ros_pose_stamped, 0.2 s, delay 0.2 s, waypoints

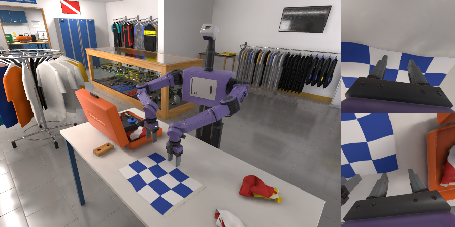R 531 -159 121, 0 0 -100, -30 -95 0, 56. L 575 37 51, 0 0 -100, 30 96 0, 56. Base. Camera 1374 487 776, -78 -47 -41, -52 85 2
right_pose: {position: {x: 0.5315, y: -0.1589, z: 0.1208}, orientation: {x: 0.989, y: -0.150, z: 0.000, w: 0.000}}
right_gripper: {position: 0.0558}
left_pose: {position: {x: 0.5746, y: 0.0368, z: 0.0510}, orientation: {x: -0.149, y: -0.989, z: 0.000, w: 0.001}}
left_gripper: {position: 0.0560}
base: {forward: 0.0000, left: 0.0000, turn_left: 0.000}

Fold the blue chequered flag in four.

right_pose: {position: {x: 0.5311, y: -0.1598, z: 0.1216}, orientation: {x: 0.989, y: -0.147, z: 0.000, w: 0.003}}
left_pose: {position: {x: 0.5746, y: 0.0368, z: 0.0360}, orientation: {x: -0.142, y: -0.990, z: 0.003, w: -0.001}}
